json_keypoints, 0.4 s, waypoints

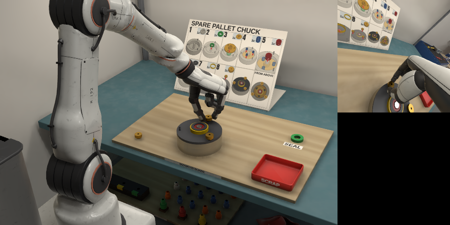R 614 -37 90, -1 -1 -100, 73 -68 0, 8, tips 22 46 176, 22 87 177, 10 64 89, -14 60 80, -31 59 72. Base. Camera -450 -595 776, 72 49 -49, 53 -85 -6
{"arm": {"points": [615.1, -35.7, 209.8, 603.8, -26.9, 89.8, 624.4, -46.2, 89.8], "thumb": [22.1, 45.8, 175.8], "index": [22.5, 87.1, 177.0], "middle": [9.5, 63.7, 89.5], "ring": [-14.1, 60.4, 79.7], "little": [-31.1, 59.4, 72.2]}, "base": [0.0, 0.0, 0.000]}

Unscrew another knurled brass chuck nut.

{"arm": {"points": [614.1, -36.2, 210.5, 604.6, -27.4, 90.4, 624.2, -45.9, 90.5], "thumb": [21.1, 46.1, 176.1], "index": [22.5, 86.0, 177.6], "middle": [9.5, 63.7, 90.4], "ring": [-14.3, 60.8, 79.6], "little": [-30.5, 59.4, 73.3]}}
